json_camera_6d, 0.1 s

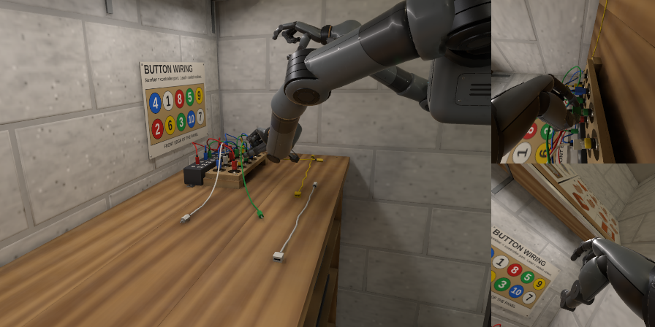R 128 -400 1189, -72 48 51, -54 -84 2, 42, tips 17 6 119, 27 86 121, 6 44 75, -13 40 67. L 8 -39 1214, -73 51 45, -13 55 -83, 2, tips 14 -34 123, 25 -60 125, 6 -45 64, -14 -43 56. Base. Camera 1226, -2 -96 -27
{"right": {"position": [0.128, -0.400, 1.189], "rotation": [-0.436, 0.258, -0.862, -0.542, -0.840, 0.023], "gripper": 0.042, "thumb": [0.017, 0.006, 0.119], "index": [0.027, 0.086, 0.121], "middle": [0.006, 0.044, 0.075], "ring": [-0.013, 0.040, 0.067]}, "left": {"position": [0.008, -0.039, 1.214], "rotation": [0.670, 0.663, 0.335, -0.128, 0.548, -0.827], "gripper": 0.002, "thumb": [0.014, -0.034, 0.123], "index": [0.025, -0.060, 0.125], "middle": [0.006, -0.045, 0.064], "ring": [-0.014, -0.043, 0.056]}, "base": [0.000, 0.000, 0.000]}

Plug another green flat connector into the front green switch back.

{"right": {"position": [0.127, -0.399, 1.190], "rotation": [-0.436, 0.258, -0.862, -0.543, -0.839, 0.024], "gripper": 0.043, "thumb": [0.017, 0.007, 0.118], "index": [0.028, 0.086, 0.121], "middle": [0.006, 0.044, 0.075], "ring": [-0.013, 0.040, 0.066]}, "left": {"position": [0.006, -0.036, 1.216], "rotation": [0.672, 0.662, 0.333, -0.127, 0.546, -0.828], "gripper": 0.000, "thumb": [0.021, -0.055, 0.115], "index": [0.023, -0.038, 0.115], "middle": [0.006, -0.045, 0.064], "ring": [-0.014, -0.044, 0.056]}, "base": [0.000, 0.000, 0.000]}
